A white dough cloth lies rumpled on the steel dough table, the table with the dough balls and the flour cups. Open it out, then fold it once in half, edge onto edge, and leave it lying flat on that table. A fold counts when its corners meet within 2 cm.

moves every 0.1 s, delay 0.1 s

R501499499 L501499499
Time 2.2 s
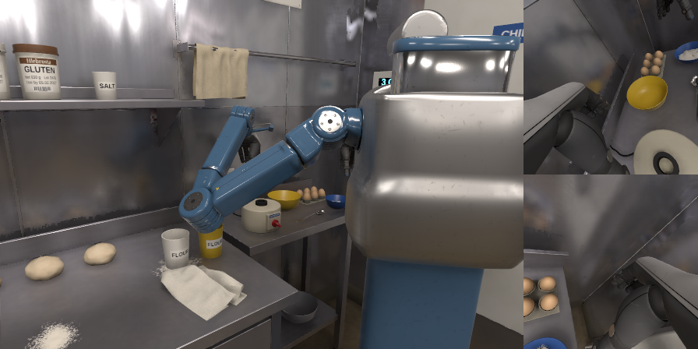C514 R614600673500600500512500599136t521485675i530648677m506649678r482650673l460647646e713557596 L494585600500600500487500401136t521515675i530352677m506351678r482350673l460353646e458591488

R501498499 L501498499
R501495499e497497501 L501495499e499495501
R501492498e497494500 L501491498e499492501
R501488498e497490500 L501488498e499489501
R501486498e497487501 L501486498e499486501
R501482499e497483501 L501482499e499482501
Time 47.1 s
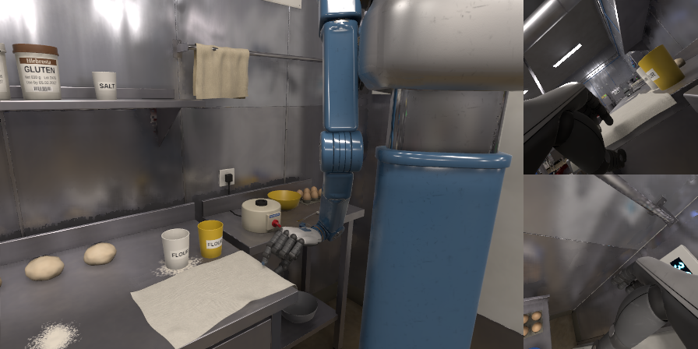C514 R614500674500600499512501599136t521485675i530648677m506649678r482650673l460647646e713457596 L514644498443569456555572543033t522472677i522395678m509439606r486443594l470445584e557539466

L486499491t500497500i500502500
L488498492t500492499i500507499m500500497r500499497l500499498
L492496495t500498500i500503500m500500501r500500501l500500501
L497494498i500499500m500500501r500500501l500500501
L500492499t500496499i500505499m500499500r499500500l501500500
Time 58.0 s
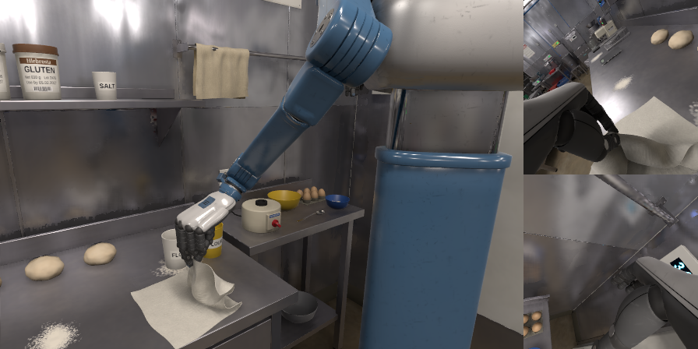C514 R614500673500600499512501599136t521485675i530648677m506649678r482650673l460647646e713457596 L460613445492599494579510561000t521441675i524425677m509435589r486439580l469441572e541481399

L482518484503500497500
L482518483503500497500
L483518484502500497500
L484518484502500498500
L486515487502500498500
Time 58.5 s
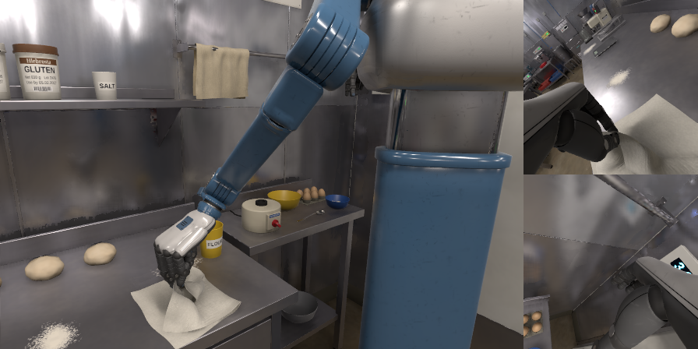C514 R614500673500600499512501599136t521485675i530648677m506649678r482650673l460647646e713457596 L450624438498600498579503561000t521441675i524425677m509436589r486439580l469441572e532482401

L490510490e486501504
L495504495e491500503
L499501497500500500500e497500501
hold
hold
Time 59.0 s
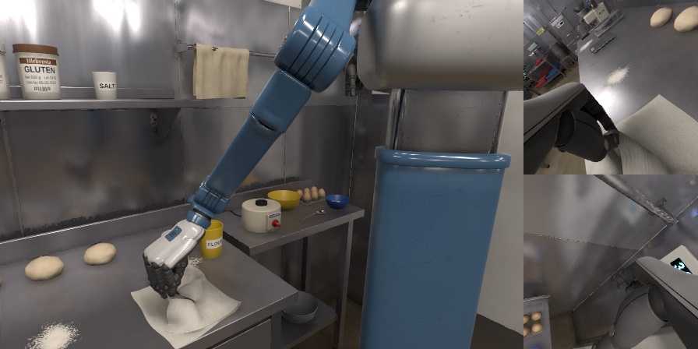C514 R614500674500600499512501599136t521485675i530648677m506649678r482650673l460647646e713457596 L446628435500600500579500561000t521441675i524425677m509436589r486439580l469441572e527483403

hold
L501499499
L503496501
L508488505499500501500
L513480510498500502500
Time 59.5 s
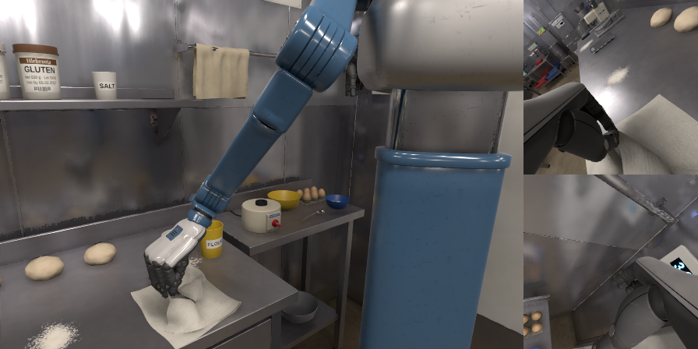C514 R614500673500600499512501599136t521485675i530648677m506649678r482650673l460647646e713457596 L447627435500600500579500561000t521441675i524425677m509435589r486439580l469441572e528483403

L518474514498500503500
L520470516498500504500
L521469517498500504500e526498494
L522470518498500503500e527500496
L522472518497500503500e525501498
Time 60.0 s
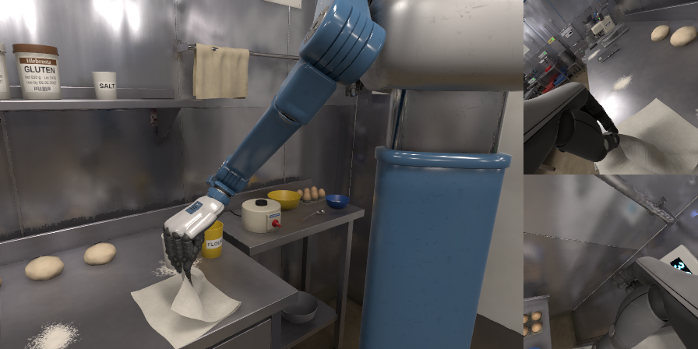C514 R614500674500600499512501599136t521485675i530648677m506649678r482650673l460647646e713457596 L456612443494600495579508561000t521441675i524425677m509436589r486439580l469441572e538480399

L522473519497500503500
L522475520498500504500
L523477521498500504500e512502500
L524479522497500504500e503501500
L525484522497500503500e494502501
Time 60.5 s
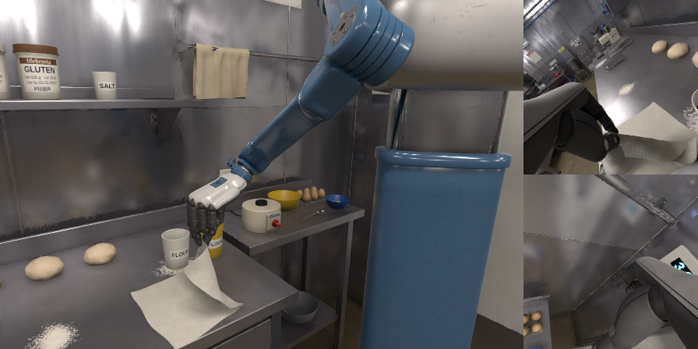C514 R614500673500600499512501599136t521485675i530648677m506649678r482650673l460647646e713457596 L467599454487599490578517560000t521441675i524426677m509435589r486439580l469441572e549480398

L526493523497500503500e484504503
L526501523497500503500e473508506
L524508523497500503500e469513510
L522513521498500503500e482520514
L521514519497500503500e498526516
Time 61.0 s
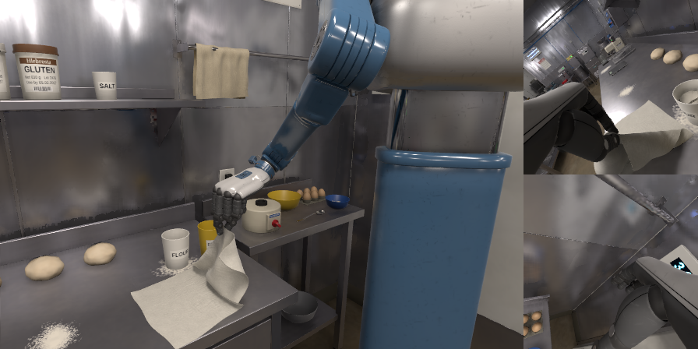C514 R614500673500600499512501599136t521485675i530648677m506649678r482650673l460647646e713457596 L479597464480597485577524559000t521441675i524426677m509435589r486439580l469441572e541483400

L516511512e503521512
L503504499e499505503
L490498486501500499500e494490495
L483495479502500498500e492482490
L479496476502500498500e491480489
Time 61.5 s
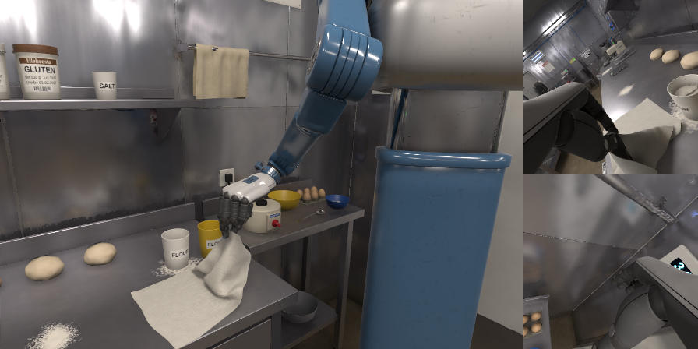C514 R614500674500600499512501599136t521485675i530648677m506649678r482650673l460647646e713457596 L481601467478596483576528559000t521441675i524426677m509436589r486439580l469441572e540489404

L479498477502500497500e494481490
L479501477502500497500e506488493
L480505478503500497500e515495495
L481509478503500497500e515499497
L481511479503501497500e509500499
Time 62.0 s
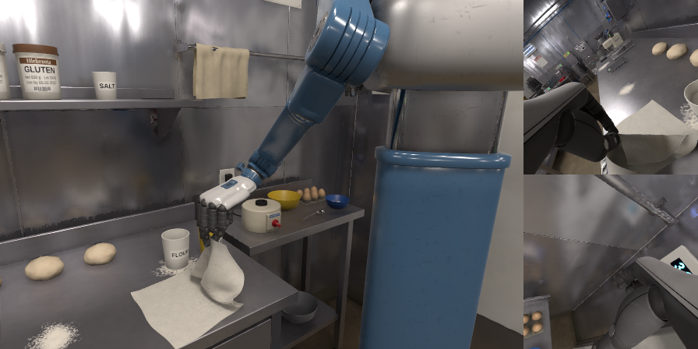C514 R614500673500600499512501599136t521485675i530648677m506649678r482650673l460647646e713457596 L470603455484598487577520560000t521441675i524426677m509435589r486439580l469441572e540481399

L480513479503501498500e503500500
L481515480503500498500e497501501
L482517481503500497500e492501502
L482519483503500496500
L483520483503500496500
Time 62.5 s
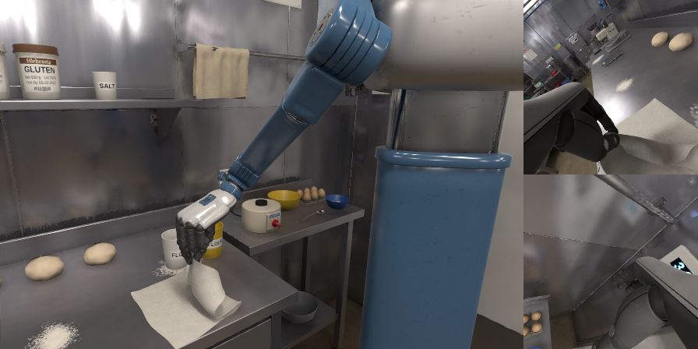C514 R614500673500600499512501599136t521485675i530648677m506649678r482650673l460647646e713457596 L460611446490599492579512561000t521441675i524425677m509435589r486439580l469441572e540480399

L483520484503500497500
L485520484503500497500
L485521485503500497500e482504505
L485519485503500497500e481503505
L487516487502500497500e484503505
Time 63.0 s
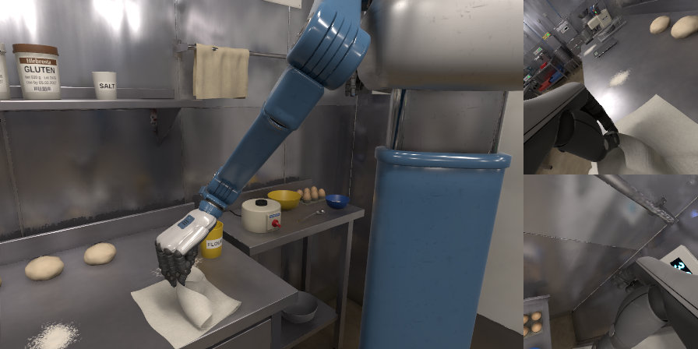C514 R614500674500600499512501599136t521485675i530648677m506649678r482650673l460647646e713457596 L451623438497600498579503561000t521441675i524425677m509435589r486439580l469441572e532482401

L492510491501500498500e490503505
L497504496e495502503
hold
L502499499
hold
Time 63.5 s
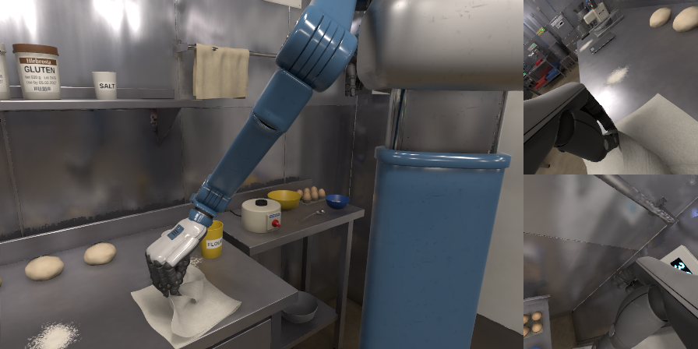C514 R614500673500600499512501599136t521485675i530648677m506649678r482650673l460647646e713457596 L447627436500600500579500561000t521441675i524425677m509435589r486439580l469441572e528483403

hold
hold
hold
hold
hold
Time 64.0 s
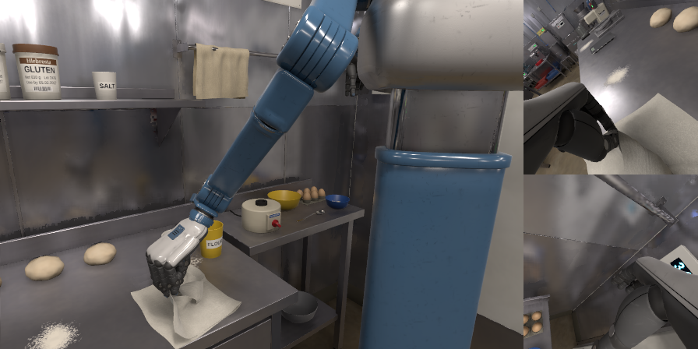C514 R614500673500600499512501599136t521485675i530648677m506649678r482650673l460647646e713457596 L447627435500600500579500561000t521441675i524425677m509435589r486439580l469441572e528483403

hold
hold
hold
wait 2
L495504496
L490508492
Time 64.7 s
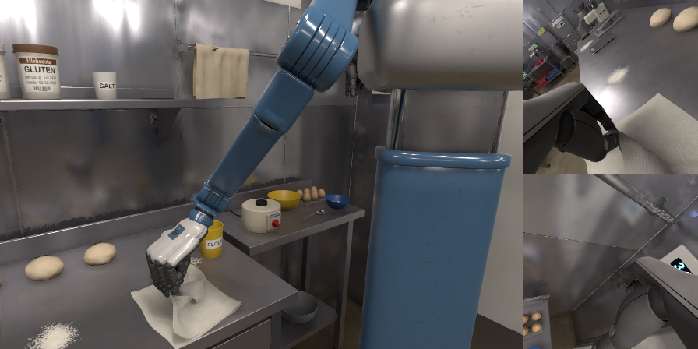C514 R614500673500600499512501599136t521485675i530648677m506649678r482650673l460647646e713457596 L448627435500600500579500561000t521441675i524425677m509435589r486439580l469441572e528483403

L488510491
L488509490
L487509491
L487509491
L488509491
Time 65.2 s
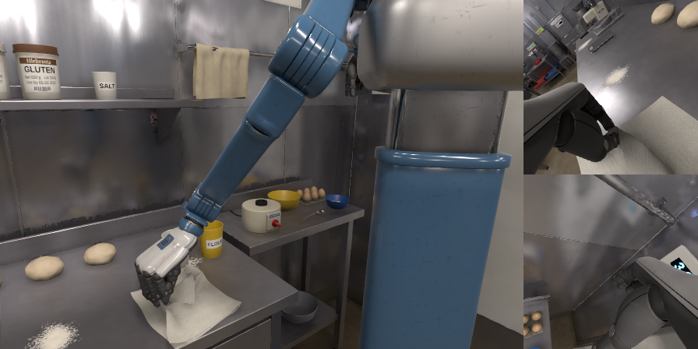C514 R614500673500600499512501599136t521485675i530648677m506649678r482650673l460647646e713457596 L441633432500600500579500561000t521441675i524425677m509435589r486439580l469441572e524486406

L489508491t504474489
L493504494t503481493i503521491m500501502r500501502l501501502
L498500497t502495499i501506497m500504507r500501506l501503508
L501498498t501508502i499493501m500501509r500505510l500501508
L501497498t501506502i499495501m500501507r500503510l501502509
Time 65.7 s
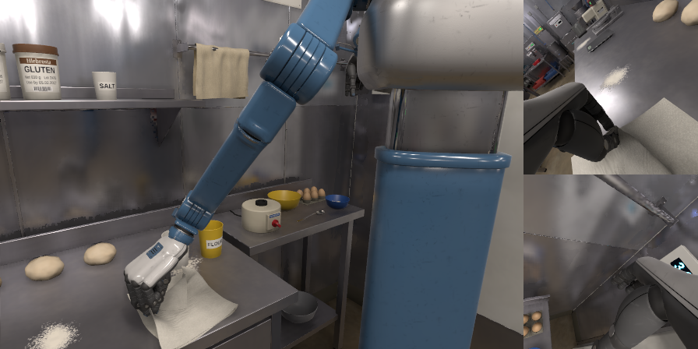C514 R614500674500600499512501599136t521485675i530648677m506649678r482650673l460647646e713457596 L436636429500600500579500561000t520441675i523424678m509438592r486440583l470442575e521489409

Lt502510502i499493501e495497500
L500498499t501504501i500497500m499500503r500500503
Lt500505500i499496500m499500503r500499502
L500498498t499500500i499500500m500500503
Lt499503500i499497500m500500503
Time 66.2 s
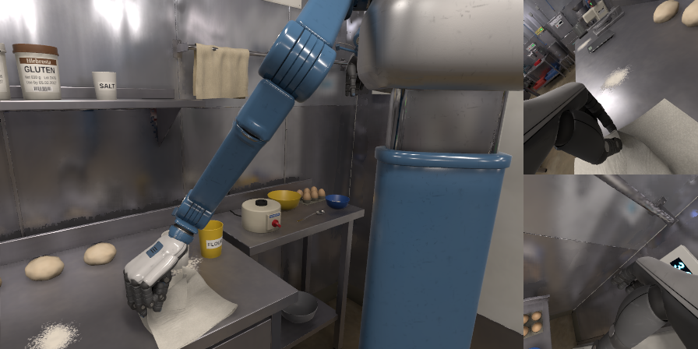C514 R614500673500600499512501599136t521485675i530648677m506649678r482650673l460647646e713457596 L436636429500600500579500561002t522451677i523417678m509438601r486443593l470444584e520488408

L500497498t500501500i500499500m500500503
L498496497t500504500i499496500
L495494494t500506500i499493500
L493489493t500507500i499492500
L493482493t500499500i500500499
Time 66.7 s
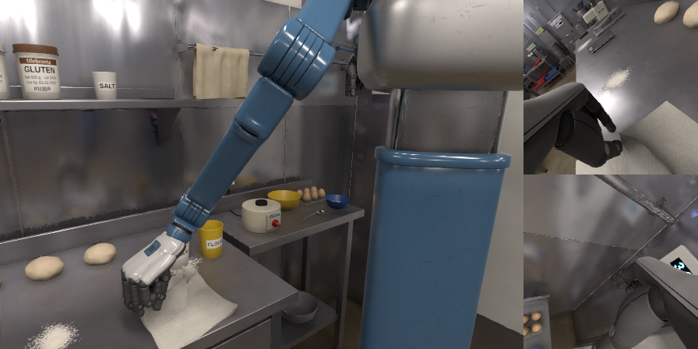C514 R614500673500600499512501599136t521485675i530648677m506649678r482650673l460647646e713457596 L434634427500600500579500561009t521456677i522412678m509438605r486443594l470444584e519486408

L500474499501503500500t501500500i500499500
L510471506501507500500t501500500e520485485
L521478511500512500500t500505499i499495500e535495486
L527488515500517500500t500501500i500499500e540502490
L528495518500520500500t500503500i500496500e538503493
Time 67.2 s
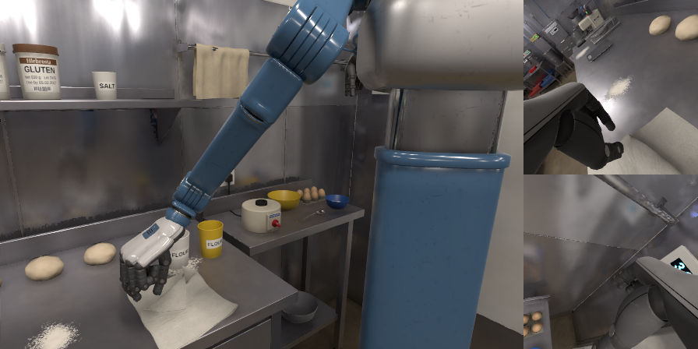C514 R614500673500600499512501599136t521485675i530648677m506649678r482650673l460647646e713457596 L436623429500600499585500553014t521459677i522409678m509438605r486443594l470444584e526479401

L528497519501520501500i500498500e535503495
L528499520501520501500t500504500i499495500e533502496
L528499519501520500500t500501500i499499500e532501497
L528499518501520500500t500503500i499497500e530501498
L528499518501519500500t500501500e529501498
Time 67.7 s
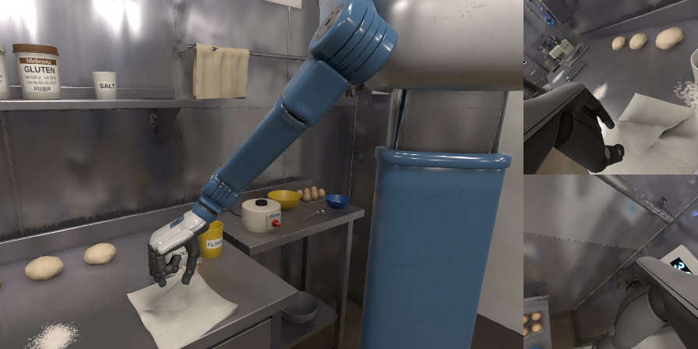C514 R614500674500600499512501599136t521485675i530648677m506649678r482650673l460647646e713457596 L451621439500600499598500520020t521463677i521404678m509438605r486443594l470444584e544480398

L529499518501519500500t500503500i500496500e527501499
L529498519501520500500t500501500i500499500e526500500
L528498518501520500500t500503500i500497500e524499500
L528498519501520500500i500499500e521499500
L527499518501519499500t501503500i500497500e519498500
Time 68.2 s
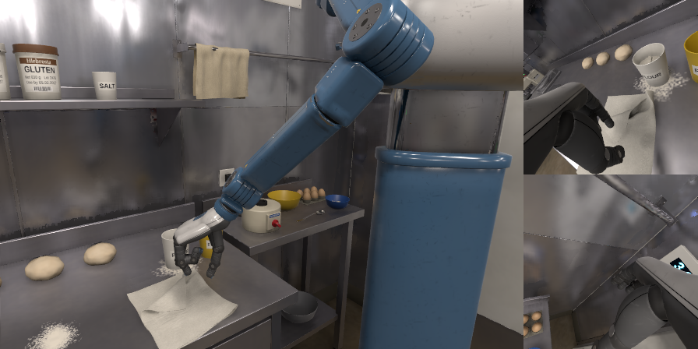C514 R614500673500600499512501599136t521485675i530648677m506649678r482650673l460647646e713457596 L465620449499600499599500484024t521465677i522401678m509438605r486443594l470444584e558480397

L527498517501518499500i500499500e516498501
L521499514501515499500t500502500i499498500e511498500
L516499509501511500500e507499500
L508499505502506500500i500499500e502498499
L504499501e499498499
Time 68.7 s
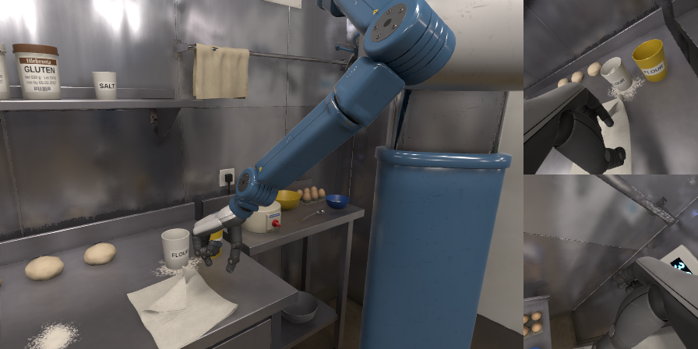C514 R614500674500600499512501599136t521485675i530648677m506649678r482650673l460647646e713457596 L476619457499600499590500457029t522468677i521399678m509438605r486443594l470444584e566480398

L501500499e498500500
hold
hold
Li500499500
Lt500505501i500493502m500500505r500501501
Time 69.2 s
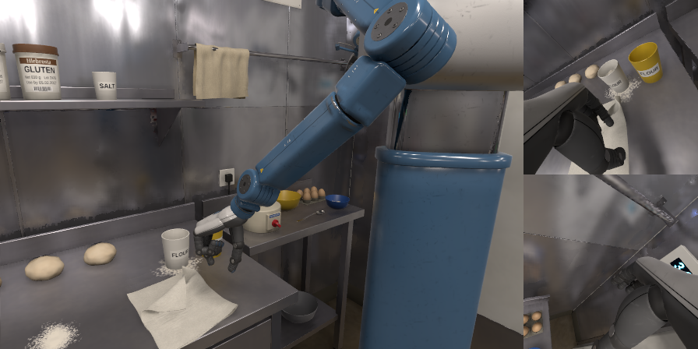C514 R614500673500600499512501599136t521485675i530648677m506649678r482650673l460647646e713457596 L478619458499600500589501454029t521469677i522398678m509438605r486443594l470444584e566479398

Lt500519503i501480503m499496529r499504516l501503507
Lt500534501i501466500m497466559r498490552l501500536
Lt500537497i507466497m495433560r494442574l496467564
Lt500527496i507480497m499423536r497408554l488418553
Li505489498r498423520l489415520
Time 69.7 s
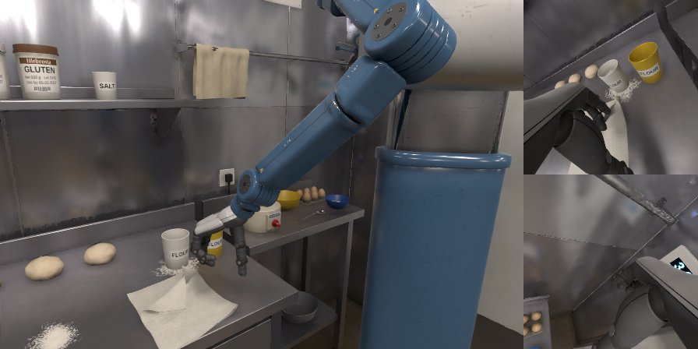C514 R614500673500600499512501599136t521485675i530648677m506649678r482650673l460647646e713457596 L478619458500600500589501454113t521508677i527358678m505387674r482408667l468427643e566479398

Li502495499m501477501r501465500l496452496
Lr501490498l501485494
Ll500493496
Lt500497501i500502501m500502500r500501499l499495497
L501501498500502499500r500502500e498501500
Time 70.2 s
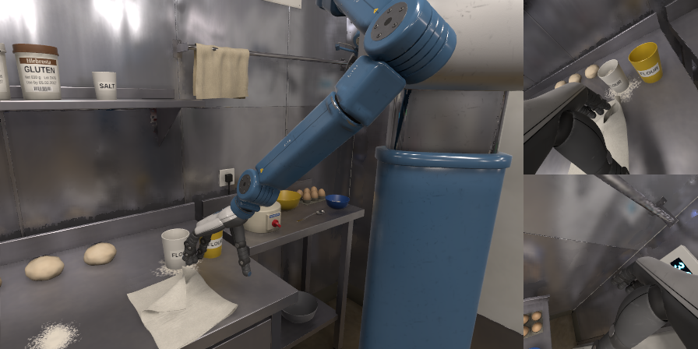C514 R614500673500600499512501599136t521485675i530648677m506649678r482650673l460647646e713457596 L478619458500600500589501454136t521516675i530351677m506351678r483351673l461357648e566479398

L500502497501505499500e495501500
L499502497501506499500e495501500
L498502497501505499500e494501500
L498502498502505499500e493501500
L499502497502505499500t500498501i500503501m500502500r500502500l499497499e493501500
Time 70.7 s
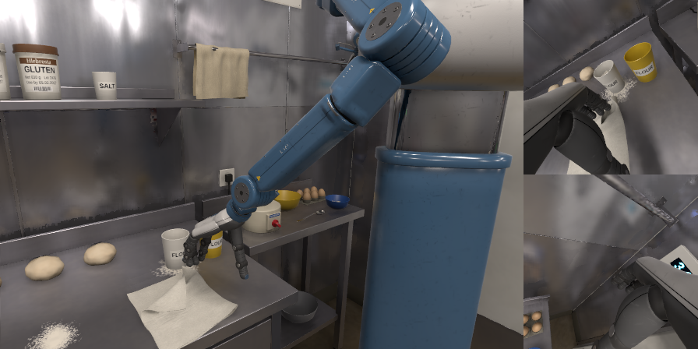C514 R614500673500600499512501599136t521485675i530648677m506649678r482650673l460647646e713457596 L477621457502600502585500447136t521513676i530353678m506353678r483353673l461359649e564479397

L499502496501506499500t500496501m500499500e493501500
L499503496501506499500t500492502i500504501m500501500r500502500e493502500
L498502497502505499500t500499500i500501500m500502500e493502500
L499502497502505499500t500498501m500501500e494502501
L499503496502505500500t500504499i500498499l500498499e494502501
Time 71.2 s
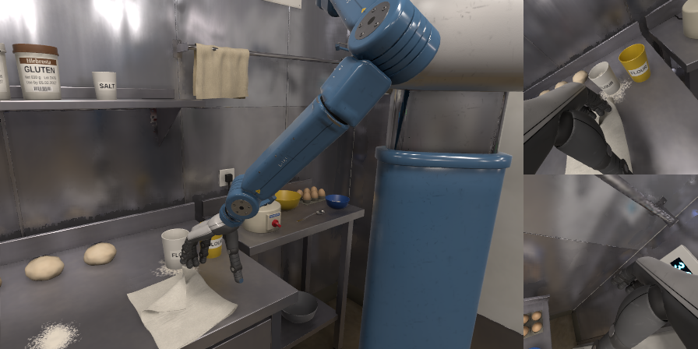C514 R614500673500600499512501599136t521485675i530648677m506649678r482650673l460647646e713457596 L476622456504600504579500439131t521508677i530357679m506355678r483355673l460357648e559479397

L497505495502509499500t500501499i500501499m500503499r500503500l500501500e502513507
L495507493503513498500t500498501i500502501m500501500r500505500l500503502e503521511
L495508493504515498500t500501500i500501500r500501500l500498499e494520511
L494510493504516498500t500498500i500504500m500502500r500502500l500499499e482516509
L494513494503513498500i500502499m500504499r500503500l500501501e475512507
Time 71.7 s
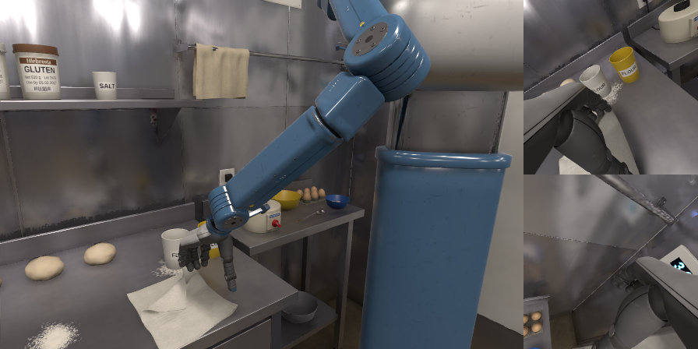C514 R614500674500600499512501599136t521485675i530648677m506649678r482650673l460647646e713457596 L474626454508599508565501424130t521509677i530359679m506356678r483358673l460356647e559487401

L495516496502509499500i500502500m500504500e475508505
L499516497501505499500t500498500m500501500l500504502e480506504
L500514498t500490502i500506501m500503501e487505504
L502513499t500500499i500501500m500502500l500497499e491505504
L502513499t500499500l500498499e492506505
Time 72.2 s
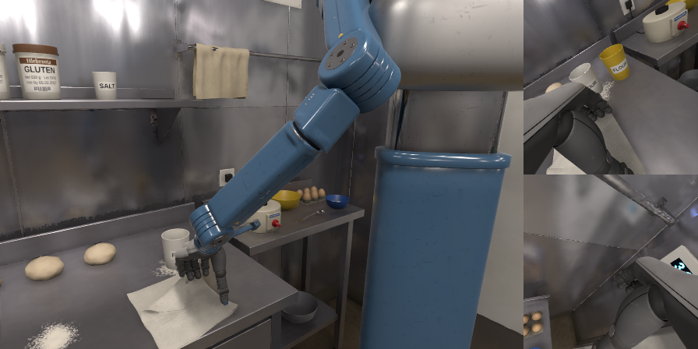C514 R614500673500600499512501599136t521485675i530648677m506649678r482650673l460647646e713457596 L472634453511599510555503416117t521501678i530365679m506361678r483361673l460360650e548492405

L501513498t500492501i500503501m500503500r500505500l501502501e493506505
L500512499t500502500i500499500m499500500r499500500e492506505
L501509499t500505499i500497499r500499500l500495498e495504503
Lt499502499i500498499m500501500r500502500l500496498
L502504498t499495500i500502500r500505500l500499500
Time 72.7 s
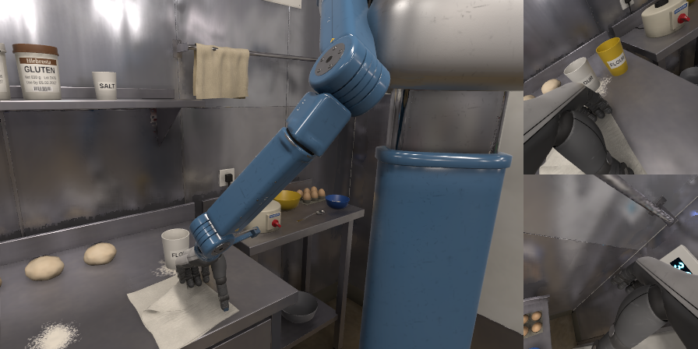C514 R614500674500600499512501599136t521485675i530648677m506649678r482650673l460647646e713457596 L472639453511599509555501416119t522503677i530362678m505363678r482362673l461357648e544494407

Lt499493501i500504501m500503501l500505503
Lt499495500m500503500r500503500l500508504
Lt499497500i500501500r500502500l500508504
Lt499499500i500499499m500502500
Lt499498500m500502500r500502500l500503501
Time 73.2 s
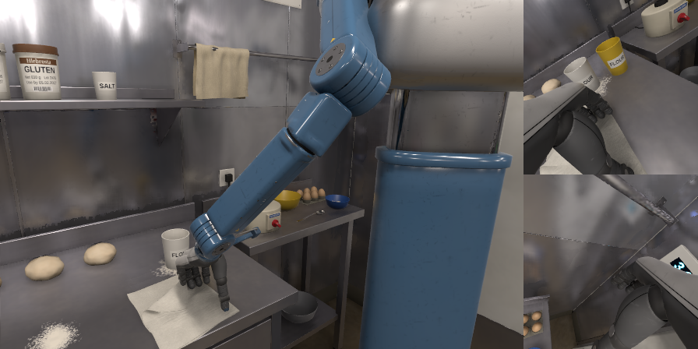C514 R614500673500600499512501599136t521485675i530648677m506649678r482650673l460647646e713457596 L472639452511599509555501416116t523502677i530366679m506364677r482367673l460364652e544494406

Lt499498500r500502500
L502503500501498501500t499498500m500502501r500502500l500501500
L504503503501493501500i500501500m500502501r500503500l500501501e506500500
L506503505501488501500e508496497
L508503507501485500500e510496497
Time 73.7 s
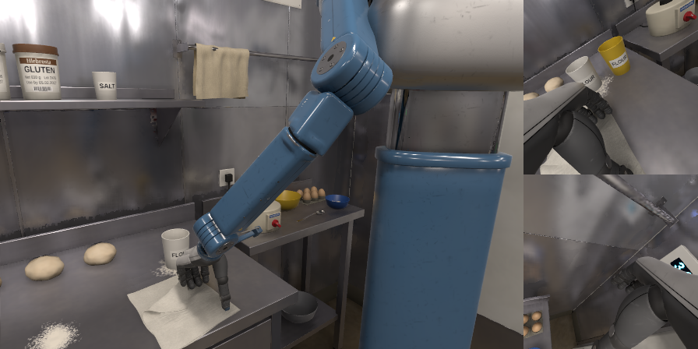C514 R614500674500600499512501599136t521485675i530648677m506649678r482650673l460647646e713457596 L472639454510599510560502420116t521503676i530366678m506366678r482370672l460368653e545493406

L508503507501484500500m499501500e514499498
L508504508501484501500
L508503507501485501500
L508503508501485501500
L508503508501485501500l500501500
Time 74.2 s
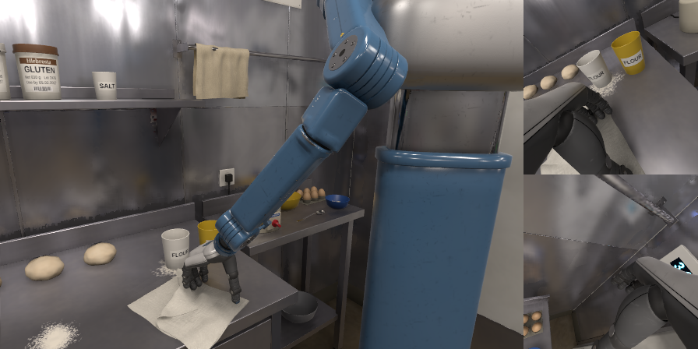C514 R614500674500600499512501599136t521485675i530648677m506649678r482650673l460647646e713457596 L475639457507599511580501439115t520503676i530366678m506366677r482371672l460369653e550491404

L508503508501485501500
L508503507502485501500
L508503508502485501500
L508504508501485501500
L507504509501484501500e513507505
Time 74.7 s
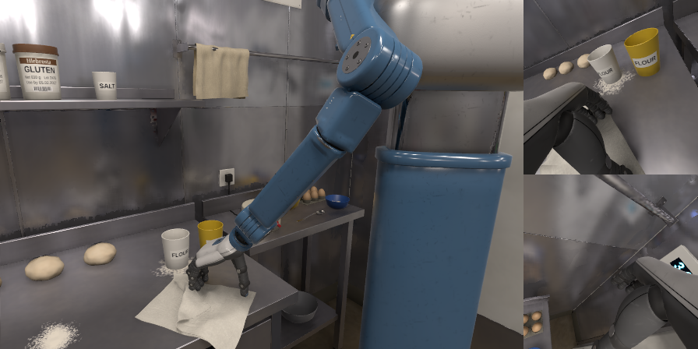C514 R614500673500600499512501599136t521485675i530648677m506649678r482650673l460647646e713457596 L478639461504599513592501460116t520503676i530366678m505366677r482371672l460370653e556491404

L508504509501484501500e510507505
L507503509501485501500e507507505
L507504509501485501500e506507505
L507504509501485501500e503507505
L507504508501485501500e501508505
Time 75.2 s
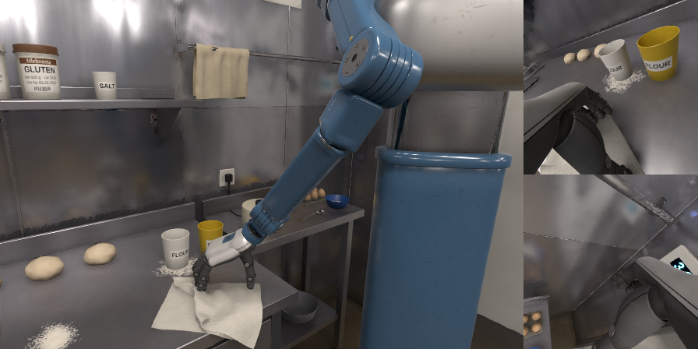C514 R614500673500600499512501599136t521485675i530648677m506649678r482650673l460647646e713457596 L481639466500599513599501489116t520503676i530366678m506365677r482371672l460370653e556491404

L507504508501485501500e500509506
L507504508501485501500e498509506
L507504508501485501500e496510507
L508504508500485501500e495511507
L508504508500484501500e494512508
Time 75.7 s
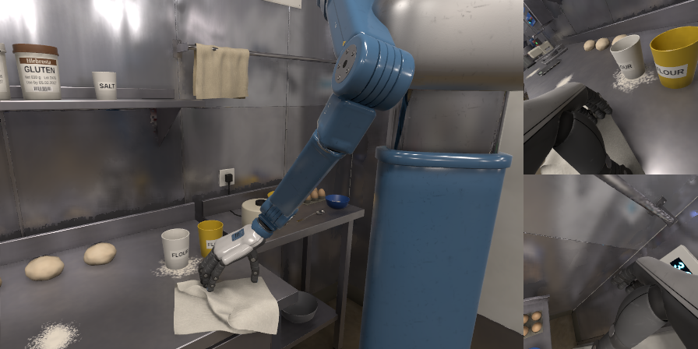C514 R614500673500600500512501599136t521485675i530648677m506649678r482650673l460647646e713457596 L484639469497599514599501513115t520502676i530366678m506365677r482371672l460370653e553492405

L507504509501484501500m500502500e494513509
L507504508501484501500e494514510
L508504507500484501500r500501500e494514510
L510504504500484501500m500502501e493513510
L513505500500487500500e492508507
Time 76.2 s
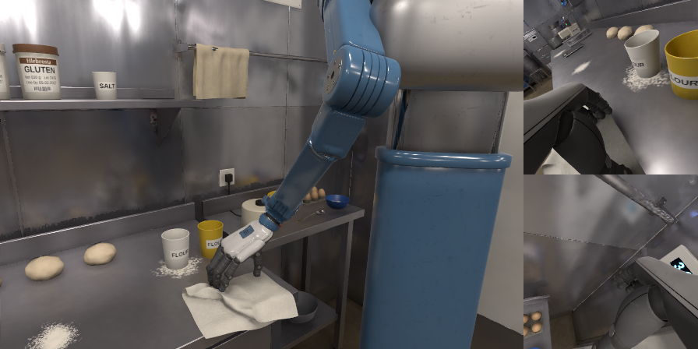C514 R614500673500600500512501599136t521485675i530648677m506649678r482650673l460647646e713457596 L487639473493599512591502540114t520502676i530366678m506366677r482371672l460370653e549496407

L516505491500492500500e491500501
L519505483i500501500e488493496
L521505477e491490494
L522505474500499500500t497499500e496490493
L522505474r500501500e492490494
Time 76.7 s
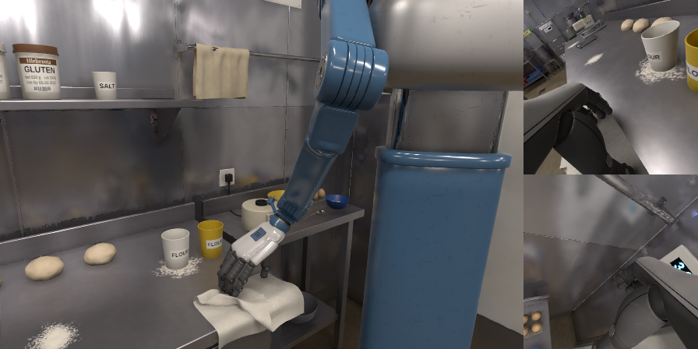C514 R614500674500600499512501599136t521485675i530648677m506649678r482650673l460647646e713457596 L495639466491599511586502552114t525501677i530367678m507366677r482371672l460370653e544494406

L522505474e495491495
L521505475e495492496
L521505476e487493497
L518506480e480495500
L514506485500499499500e482498502
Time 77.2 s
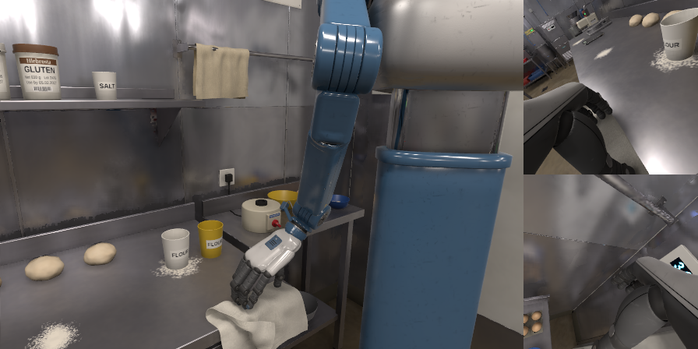C514 R614500673500600499512501599136t521485675i530648677m506649678r482650673l460647646e713457596 L505639454490599511585502552114t525502676i530367678m507367677r482372672l460370653e540487402

L508506490e490502503
L504506495e496504503
hold
hold
L502505499500500500500
